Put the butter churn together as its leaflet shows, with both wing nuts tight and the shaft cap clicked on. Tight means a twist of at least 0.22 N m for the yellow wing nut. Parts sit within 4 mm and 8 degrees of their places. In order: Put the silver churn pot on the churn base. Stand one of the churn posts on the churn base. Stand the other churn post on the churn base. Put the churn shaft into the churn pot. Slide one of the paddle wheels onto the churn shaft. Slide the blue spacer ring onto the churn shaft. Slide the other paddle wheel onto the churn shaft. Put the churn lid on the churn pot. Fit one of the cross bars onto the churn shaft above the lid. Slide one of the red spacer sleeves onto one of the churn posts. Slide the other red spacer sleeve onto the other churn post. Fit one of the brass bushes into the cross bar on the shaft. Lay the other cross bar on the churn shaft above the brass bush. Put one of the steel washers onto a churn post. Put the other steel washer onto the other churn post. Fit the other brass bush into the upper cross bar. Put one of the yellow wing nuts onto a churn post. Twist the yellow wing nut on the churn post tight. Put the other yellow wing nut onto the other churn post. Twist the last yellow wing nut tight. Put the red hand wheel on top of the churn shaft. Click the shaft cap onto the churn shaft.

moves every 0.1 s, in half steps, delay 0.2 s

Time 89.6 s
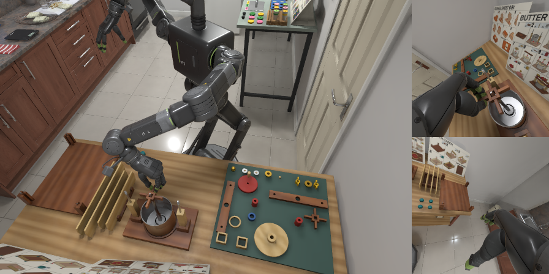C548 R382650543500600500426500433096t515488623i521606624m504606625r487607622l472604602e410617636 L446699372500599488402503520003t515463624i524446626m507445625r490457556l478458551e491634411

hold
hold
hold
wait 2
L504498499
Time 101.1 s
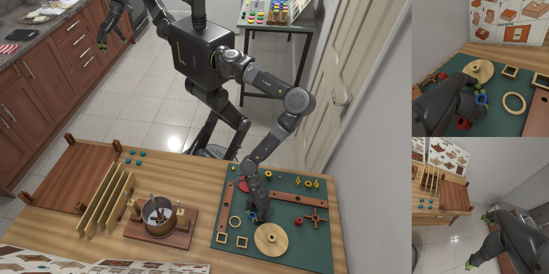C548 R382650542500600500426500433096t515488623i521606624m504606625r487607622l472604602e410616636 L538749368476595478433500574023t515473624i524436625m506434625r490459558l479460553e579649428

L446424497500504500500
L423424496500506500500r500499499l500499499
L411424495500508500500
L409424496500508500500
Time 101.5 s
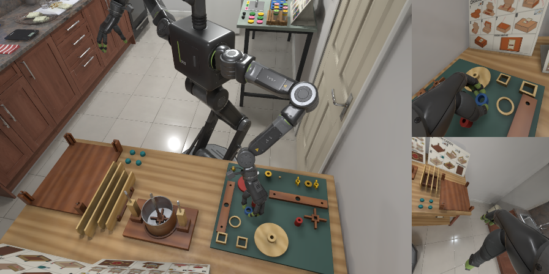C548 R383650543500600500426500433096t515488623i521606624m504606625r487607622l472604602e410616636 L530736368475594479435500576023t515473624i524436625m506434625r490458556l478459551e582648430

L412424496500508500500
L410424498500506500500
L409424496502506499500
L409426496502508499500
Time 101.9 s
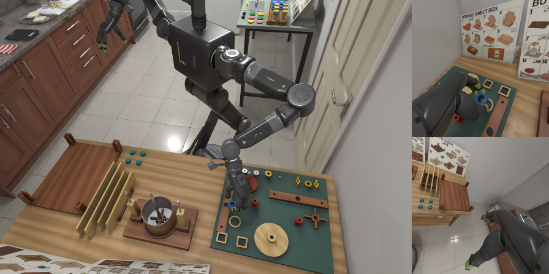C548 R382650543500600500426500433096t515488623i521606624m504606625r487607622l472604602e410616636 L512721367474594480438500579023t515473624i524436625m506434625r490458556l478458551e577648426

L411426495500508500500
L411426495500508500500
L411424495500506500500
L409424496500506500500
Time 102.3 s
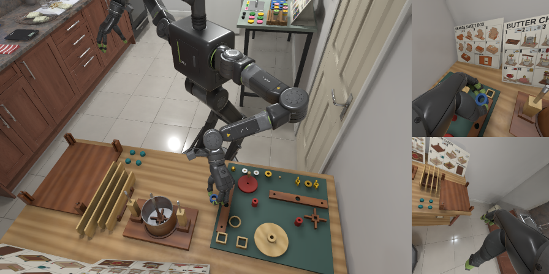C548 R382650543500600500426500433096t515488623i521606624m504606625r487607622l472604602e410616636 L495706367473595481443500582023t515473624i524436625m506434625r490458556l478458551e567647418

L409426496500508500500
L407432497500508500500
L402444496500508500500
L396460495500508500500e410472470
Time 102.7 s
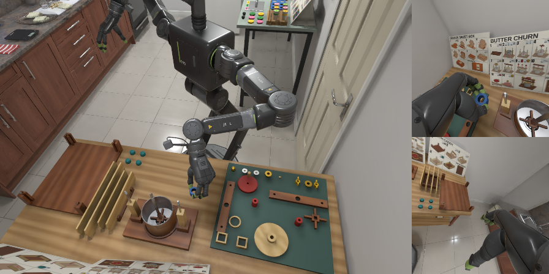C548 R382650543500600500426500433096t515488623i521606624m504606625r487607622l472604602e410616636 L478692366473595483447500585023t515473624i524436625m506434625r490458556l478458551e554643411

L391472494500508500500
L389480495500508500500
L400490497500508500500
L416502499500508500500
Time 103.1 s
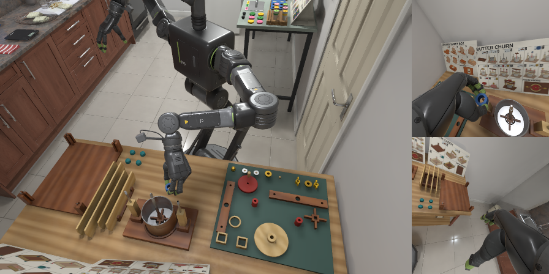C548 R382650543500600500426500433096t515488623i521606624m504606625r487607622l472604602e410616636 L457686365472595485451500587023t515473624i524436625m506434625r490458556l478458551e536639405

L444514498
L469522498
L489518498
hold
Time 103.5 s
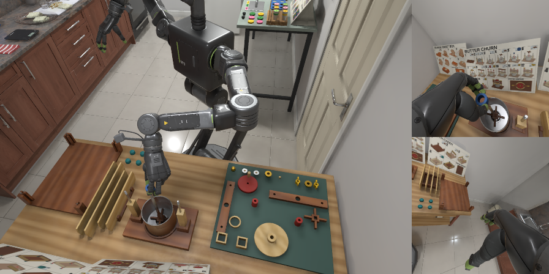C548 R382650543500600500426500433096t515488623i521606624m504606625r487607622l472604602e410616636 L444688365472595486454500589023t515473624i524436625m506434625r490458556l478458551e524639404

hold
hold
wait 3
L503500500
hold
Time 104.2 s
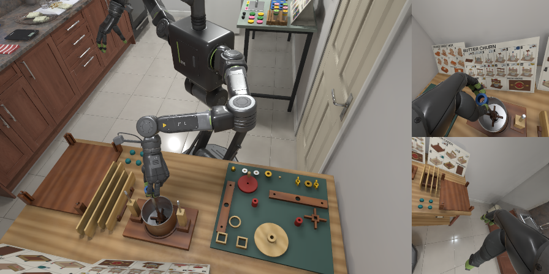C548 R382650543500600500426500433096t515488623i521606624m504606625r487607622l472604602e410616636 L444689365471595486454500589023t515473624i524436625m506434625r490458556l478458551e524640404

hold
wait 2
L500502500498500497500
L499506498498500494500
L497510500497500492500
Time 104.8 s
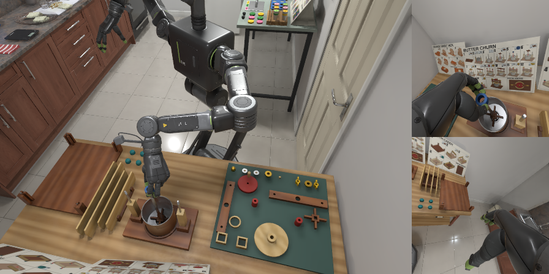C548 R382650543500600500426500433096t515488623i521606624m504606625r487607622l472604602e410616636 L444689365472595485454500589023t515473624i524436625m506434625r490458556l478458551e524640404

L499510498
L500512500498502497500
L500512500
L500512500
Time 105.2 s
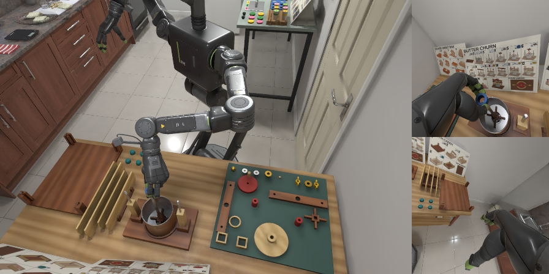C548 R382650543500600500426500433096t515488623i521606624m504606625r487607622l472604602e410616636 L444691364475596484454503589023t515473624i524436625m506434625r490458556l478458551e522640404

L500510500
L500510500
L500510500
L500512500
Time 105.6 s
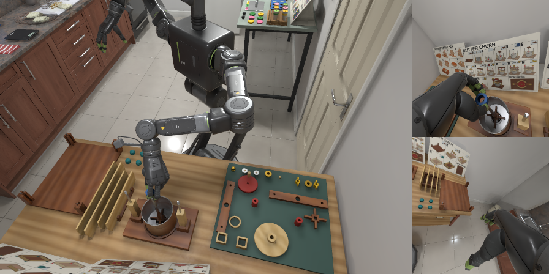C548 R382650543500600500426500433096t515488623i521606624m504606625r487607622l472604602e410616636 L444693364476596484455504589023t515473624i524436625m506434625r490458556l478458551e522641404

L500512500
L500512500
L500510500e496494501
L502510499e497498500
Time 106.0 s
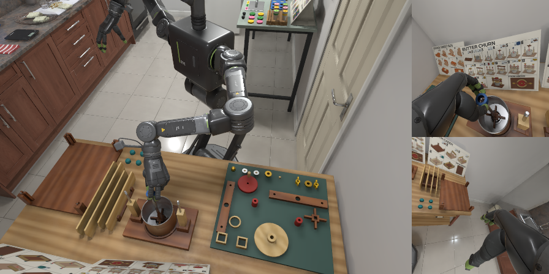C548 R382650543500600500426500433096t515488623i521606624m504606625r487607622l472604602e410616636 L444696365476596484455504589023t515473624i524436625m506434625r490458556l478458551e522642404

L502510499t501489498i498508498r500499500e497502500
L502512499
L500510500
L500506500
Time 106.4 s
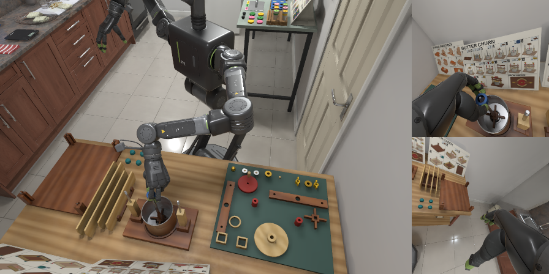C548 R382650543500600500426500433096t515488623i521606624m504606625r487607622l472604602e410616636 L444698364476596484455504589023t515473624i524437625m506434625r490457556l478458551e522642404

hold
hold
L500514500
L500530500
